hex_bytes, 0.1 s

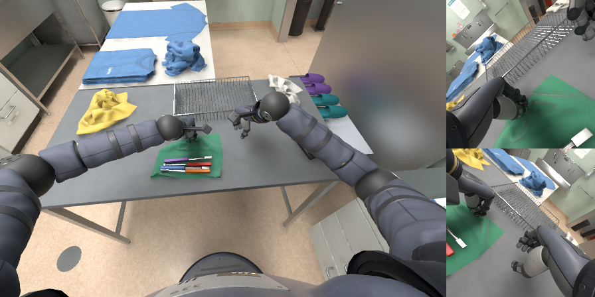R 62 514 447, -8 100 -3, -36 0 93, 30, tips 15 24 125, 21 69 125, 4 69 126, -13 70 122, -27 71 110. L -122 579 469, 4 100 7, -6 7 -100, 0, tips 17 -42 125, 26 -51 126, 4 -50 125, -13 -47 122, -28 -49 109. Base. Head -6 54. Camera 1436, 0 81 58, 100 0 0

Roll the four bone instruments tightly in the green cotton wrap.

800800800800800800B118008008008008008008008008008008008008008008007FE7CC8067CB7F6800FFF800800800800800800800800800800800800800800800800800800800800
